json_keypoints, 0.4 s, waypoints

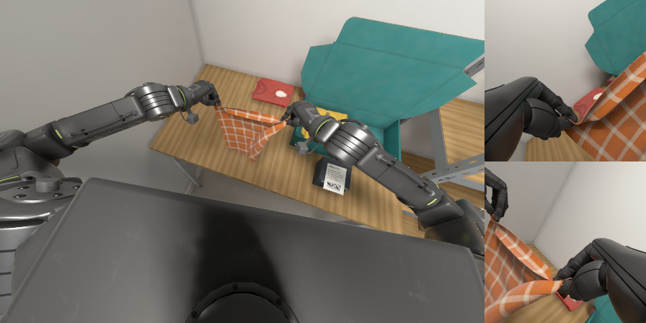R 440 -60 1098, 30 38 -87, 84 32 43, 0, tips 10 38 104, 19 41 105, 5 42 106, -10 38 102, -23 40 92. L 480 164 1083, 30 -31 -90, -87 30 -39, 0, tips 10 -41 103, 19 -42 105, 1 -44 108, -11 -38 102, -23 -40 92. Base. Camera 111 11 1490, 40 7 -91, 18 -98 0
{"right": {"points": [403.2, -106.5, 1202.6, 431.4, -63.5, 1093.7, 448.2, -57.1, 1102.4], "thumb": [10.3, 37.6, 103.7], "index": [19.0, 40.8, 105.1], "middle": [5.1, 42.4, 106.5], "ring": [-10.2, 38.3, 102.3], "little": [-23.0, 39.7, 91.8]}, "left": {"points": [443.4, 201.0, 1191.6, 470.9, 167.3, 1079.4, 488.3, 161.3, 1087.2], "thumb": [10.3, -41.4, 102.5], "index": [19.0, -41.7, 105.4], "middle": [0.6, -43.6, 107.6], "ring": [-10.6, -38.5, 102.0], "little": [-23.2, -39.8, 91.9]}, "base": [0.0, 0.0, 0.000]}

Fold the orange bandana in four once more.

{"right": {"points": [398.6, -105.9, 1197.0, 428.6, -63.4, 1088.4, 445.7, -57.8, 1097.1], "thumb": [15.8, 59.5, 93.0], "index": [15.4, 26.6, 97.7], "middle": [4.3, 33.0, 101.4], "ring": [-10.2, 38.2, 102.3], "little": [-23.1, 39.7, 91.8]}, "left": {"points": [433.1, 199.5, 1198.2, 470.2, 171.8, 1087.0, 487.5, 167.0, 1095.8], "thumb": [14.9, -59.8, 92.9], "index": [16.0, -28.5, 99.2], "middle": [3.7, -32.4, 101.7], "ring": [-10.6, -38.8, 102.0]}, "base": [0.1, 0.0, 0.000]}
